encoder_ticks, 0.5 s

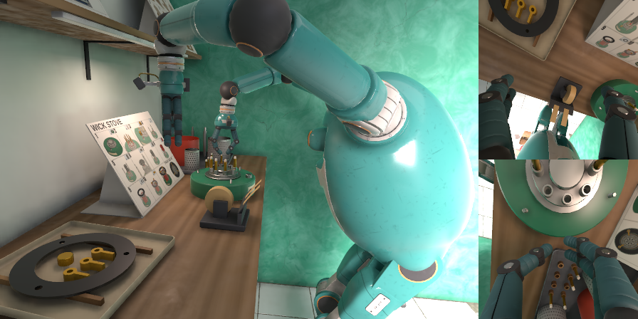R joints 120 65 -102 98 108 -67 23, 523 -179 126, 3 9 -100, 87 48 7, 17, tips 0 -17 145, 12 16 147, -12 17 146. L joints 128 80 -94 96 -67 91 -19, 501 287 263, 1 0 -100, 50 -87 1, 126, tips 0 75 145, 12 -74 147, -12 -74 147. Torso joints 433. Base. Camera 148 945 386, 26 -94 -24, -96 -27 4
3413,2791,889,3167,3282,1282,2315,17,0,-17,145,12,16,147,-12,17,146,3507,2957,979,3136,1282,3088,1831,126,0,75,145,12,-74,147,-12,-74,147,433,0,0,2048

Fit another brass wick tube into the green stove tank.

3372,2777,870,3006,3287,1270,2411,17,0,-18,145,12,16,147,-12,17,146,3501,2954,976,3136,1282,3083,1830,126,0,75,145,12,-74,147,-12,-74,147,435,0,0,2048
